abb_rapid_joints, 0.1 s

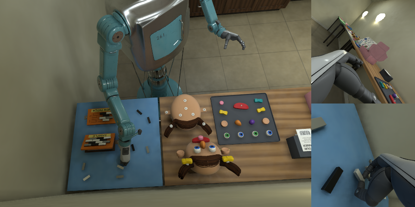R joints 2 25 12 85 -11 -62 19, 386 -558 5, -22 -36 -91, 85 -52 0, 2, tips 18 34 106, 18 58 107, 7 43 69. L joints -36 41 -7 83 38 47 92, 302 410 79, 77 -63 0, -63 -77 2, 96, tips 15 12 123, 21 -106 124, 4 -106 125. Torso joints 436. Base. Camera 648 -445 1114, -33 20 -92, 63 77 -6
T_ROB_R: MoveAbsJ [2.2,24.8,11.6,85.1,-11.0,-62.2,19.3], vmax, fine, tool0;
T_ROB_R: g_MoveTo 1.8;
T_ROB_R: Set_thumb [17.9,33.8,106.1];
T_ROB_R: Set_index [18.4,57.7,107.5];
T_ROB_R: Set_middle [6.6,43.4,69.3];
T_ROB_L: MoveAbsJ [-36.0,40.8,-6.5,83.0,38.4,47.4,92.4], vmax, fine, tool0;
T_ROB_L: g_MoveTo 96.0;
T_ROB_L: Set_thumb [15.1,11.9,123.1];
T_ROB_L: Set_index [21.2,-105.6,124.3];
T_ROB_L: Set_middle [4.1,-106.2,125.3];
Set_torso [436.4];
Set_base [0.0,0.0,0.0];

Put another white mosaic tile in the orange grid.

T_ROB_R: MoveAbsJ [-3.0,23.6,12.8,94.7,-11.4,-67.4,19.4], vmax, fine, tool0;
T_ROB_R: g_MoveTo 0.2;
T_ROB_R: Set_thumb [18.0,35.5,105.4];
T_ROB_R: Set_index [18.6,55.5,106.6];
T_ROB_R: Set_middle [6.6,43.4,66.3];
Set_base [-0.1,-0.1,0.0];
